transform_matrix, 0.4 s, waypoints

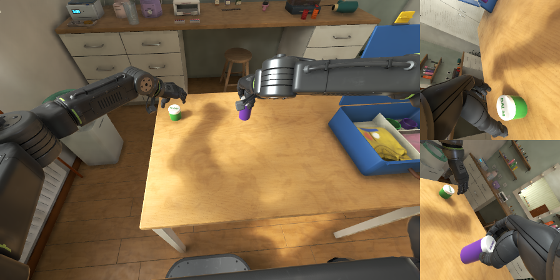R 545 -149 195, 22 -15 -96, 95 27 18, 31, tips 12 19 104, 18 62 105, 3 64 105, -11 57 102, -23 59 91. L 687 98 83, 40 14 -91, -34 94 0, 72, tips 12 3 105, 18 -81 106, 3 -81 106, -11 -82 102, -24 -82 89. Base. Camera 130 -6 542, 62 -5 -79, -8 -100 0
right matrix: -0.235 0.946 0.222 0.545 0.950 0.272 -0.152 -0.149 -0.205 0.175 -0.963 0.195; gripper: 0.031; thumb: 0.012 0.019 0.104; index: 0.018 0.062 0.105; middle: 0.003 0.064 0.105; ring: -0.011 0.057 0.102; little: -0.023 0.059 0.091
left matrix: -0.852 -0.343 0.396 0.687 -0.313 0.939 0.141 0.098 -0.420 -0.004 -0.907 0.083; gripper: 0.072; thumb: 0.012 0.003 0.105; index: 0.018 -0.081 0.106; middle: 0.003 -0.081 0.106; ring: -0.011 -0.082 0.102; little: -0.024 -0.082 0.089
base: 0.000 0.000 0.000

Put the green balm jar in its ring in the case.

right matrix: -0.235 0.946 0.222 0.544 0.950 0.272 -0.153 -0.149 -0.205 0.175 -0.963 0.195; gripper: 0.016; thumb: 0.013 0.038 0.099; index: 0.017 0.050 0.103; middle: 0.004 0.056 0.103
left matrix: -0.852 -0.343 0.396 0.686 -0.313 0.939 0.141 0.098 -0.420 -0.004 -0.907 0.077; gripper: 0.068; thumb: 0.012 -0.002 0.105
